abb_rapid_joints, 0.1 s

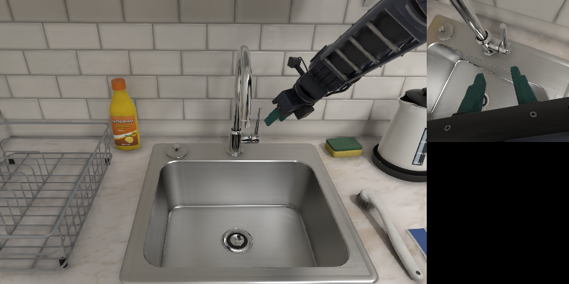R joints -66 30 -53 109 73 33 -68, 830 274 164, 47 38 -80, 58 -81 -4, 40. Camera 57 452 584, 84 -1 -54, -1 -100 1
MoveAbsJ [-65.8,30.0,-52.9,109.2,72.8,33.4,-68.3], vmax, fine, tool0;
g_MoveTo 39.6;

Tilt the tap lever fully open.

MoveAbsJ [-59.5,36.6,-49.8,101.5,75.5,37.9,-70.0], vmax, fine, tool0;
